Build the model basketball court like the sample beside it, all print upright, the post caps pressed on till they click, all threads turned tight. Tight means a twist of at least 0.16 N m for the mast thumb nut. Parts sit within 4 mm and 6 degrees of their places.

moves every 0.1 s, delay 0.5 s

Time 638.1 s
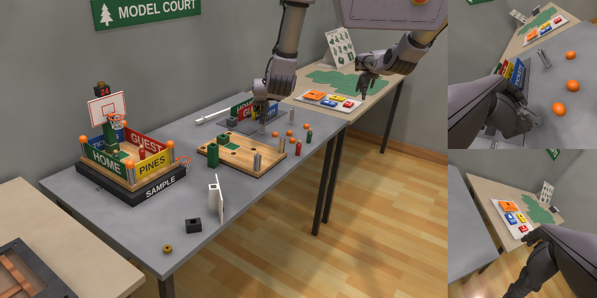C529 R667643647500600500516500599096t515488623i526605624m505606625r484606622l460602603e651576545 L546669621500600500482500402026t515474624i522432625m505432625r489460566l473462559e545589524

Lt502481494i500506498m500506497r500500497
Lt502480493i499508497m500508496l500500497
L500499500t502481494i499510497m500509497r500500497
L500492500r500500497l500500498
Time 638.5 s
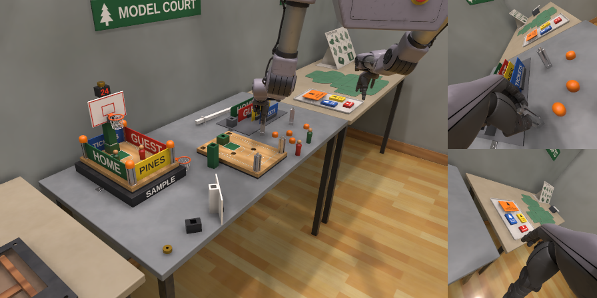C529 R667643647500600500516500599096t515488623i526605624m505606625r484606622l460602603e651576545 L546668621500600500482500402020t515471625i522436625m505436625r489460567l473462560e545589524

L500484500l500500498
L498475500m500509496r500500497l500500498
L496467498500499500500
L489465493500495501500r500499497l500499498
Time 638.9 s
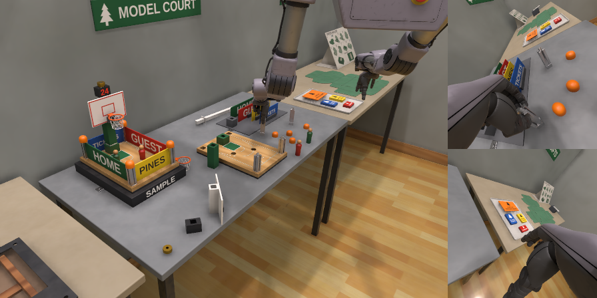C529 R667643647500600500516500599096t515488623i526605624m505606625r484606622l460602603e651576545 L546669621500600500482500402017t515468624i522436625m505437625r489460564l473462558e545589524

L481468487501491502500
L471477481501487503500
L464487477502483503500r500499498l500499498
L462495476502482503500
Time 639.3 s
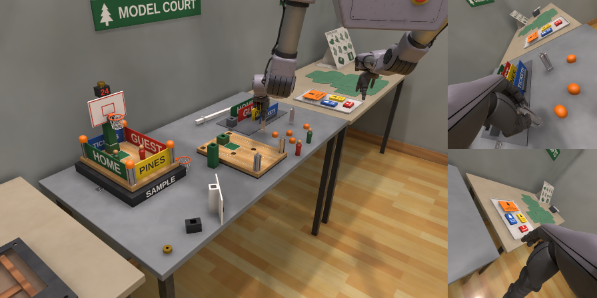C529 R667643647500600500516500599096t515488623i526605624m505606625r484606622l460602603e651576545 L546662621500600500482500402016t515468624i522437625m505437625r489460561l473462555e544589521

L462499475502482504500
L462501475502482504500r500499499l500499499
L462501475502482504500
L460501474501482504500
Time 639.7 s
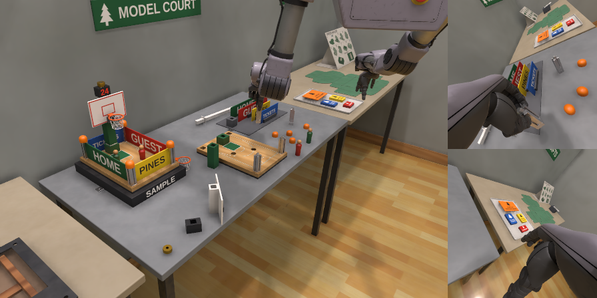C529 R667643647500600500516500599096t515488623i526605624m505606625r484606622l460602603e651576545 L538649616497600501494501400016t515468624i522437625m505437625r488459558l473462553e538588512

L460501475501482504500
L460501475502482505500
L462500476502482505500
L462500475502481504500
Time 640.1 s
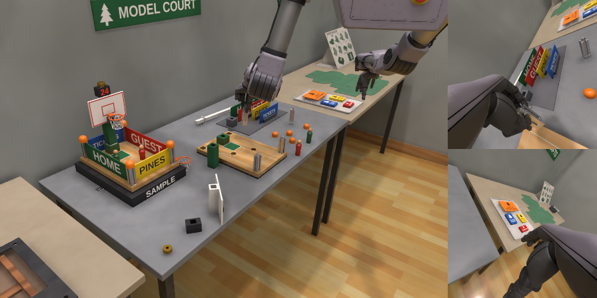C529 R667643647500600500516500599096t515488623i526605624m505606625r484606622l460602603e651576545 L522648605491600503520504402016t515469624i522437625m505437625r488458556l472461552e529584501

L461501475502481504500
L462503476502482504500
L464507477501483504500
L472516482501487503500
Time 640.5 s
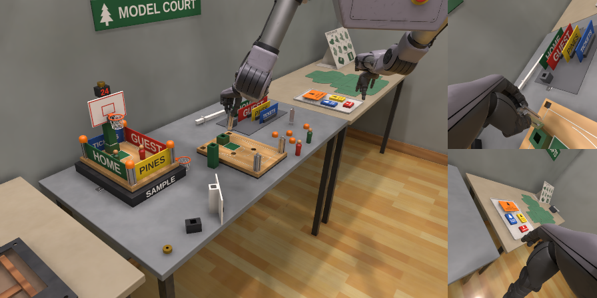C529 R667643647500600500516500599096t515488623i526605624m505606625r484606622l460602603e651576545 L505648594485599502544509411016t515469624i522437625m505437625r488457556l472460551e520578494

L482524488501491502500
L492525494
L498519498
L500510500
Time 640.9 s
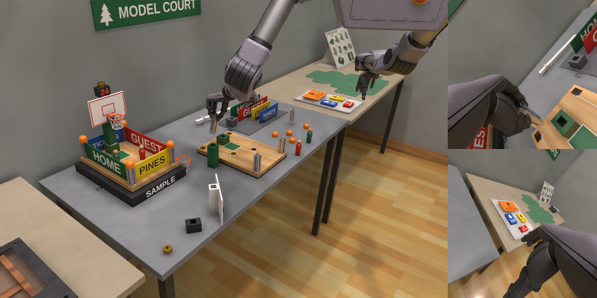C529 R667643646500600500516500599096t515488623i526605624m505606625r484606622l460602603e651576545 L489649584479598500566514426016t515469624i522437625m505437625r488457556l472460551e512573490

L500503500
hold
hold
hold
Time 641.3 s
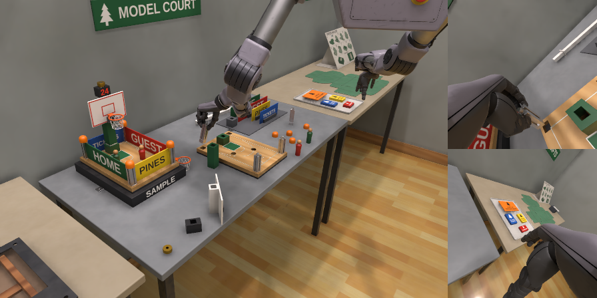C529 R667643646500600500516500599096t515488623i526605624m505606625r484606622l460602603e651576545 L480657578476597498575517436016t515469624i522437625m505437625r488457556l472460551e513574492

L500501500500501501500
L501503500500503502500
L501504499500504502500
L501504499500504502500
L501505500
